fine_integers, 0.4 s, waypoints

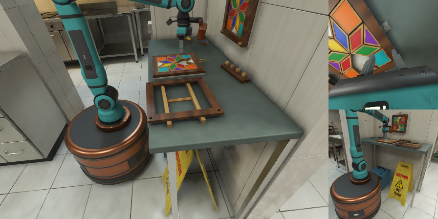R 571 -10 916, -3 1 -100, 38 92 -1, 47. Camera 396 -921 1232, 4 78 -63, 99 -10 -6
57124,-969,91621,-6101,-30489,-17,4734

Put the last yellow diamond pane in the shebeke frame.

62316,15222,91582,-11297,-28677,-398,4986
